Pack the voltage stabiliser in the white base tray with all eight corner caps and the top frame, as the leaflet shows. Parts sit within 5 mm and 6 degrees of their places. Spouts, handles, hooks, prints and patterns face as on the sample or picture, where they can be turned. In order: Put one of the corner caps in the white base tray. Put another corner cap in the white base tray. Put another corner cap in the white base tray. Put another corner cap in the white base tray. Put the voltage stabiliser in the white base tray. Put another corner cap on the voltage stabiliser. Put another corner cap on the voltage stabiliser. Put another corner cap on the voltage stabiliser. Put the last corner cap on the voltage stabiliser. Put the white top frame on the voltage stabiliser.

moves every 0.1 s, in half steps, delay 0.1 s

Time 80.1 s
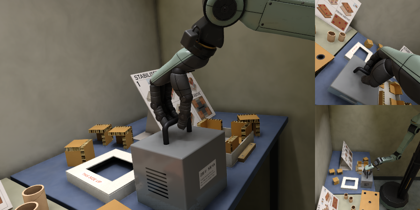C512 R510539387500600500426500567022t520535649i527576650m506578650r484578645e620493365

R500510500t500505500i500494500m500495500r500495500
Rt500505500i500494500m500495500r500495500
Rt500505500i500494500m500495500r500495500
Rt499505500i500494500m500495500r500495500
Rt499506500i500494500m500495500r500495500
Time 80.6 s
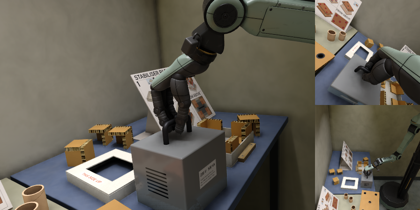C512 R510541387500600500426500567006t520543649i527567650m506570650r484570645e620494365

Rt500506500m500495500r500495500
Rt500501499m500495500r500495500
Rt501510497i500492497m500498499r500494500
Rt502521492i499485494m500497497r500493500
Rt504531487i499480492m500495496r500495498
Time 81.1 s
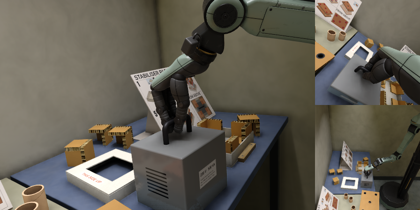C512 R510541387500600500426500567000t519546649i527563651m506563649r484563646e620494365

Rt504531486i498481492m500495497r501495497
Rr501494497
Rt502529487i493481491m500498499r501496498
hold
Rr501495498
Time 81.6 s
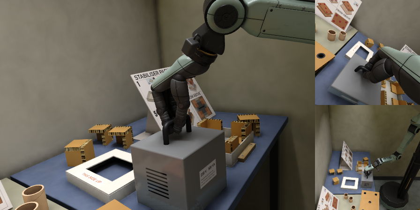C512 R510541387500600500426500567000t517549648i524562650m505560647r484561646e620494364

R501490504
R501484504502502500500
R501474504502506502500
R502462502500510502500
R505456503500516500500
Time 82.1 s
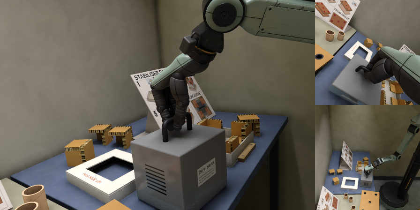C512 R510538388500600500429500570000t517549648i523563650m505560647r484561646e620493364

R505448507502520500500t506527488
R508452511502526500500
R509462515502534500500
R509472515500536498500
R506476513500536498500
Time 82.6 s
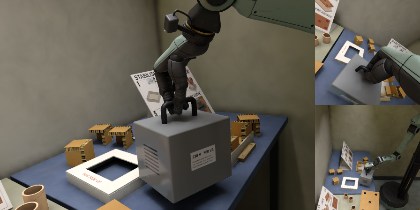C512 R511530391499600500448499585000t517549648i523563650m505560647r484561646e616491364

R508478513502536500500
R510480510502536500500
R510482510502536498500
R508482513502536498500
R508482513500536500500
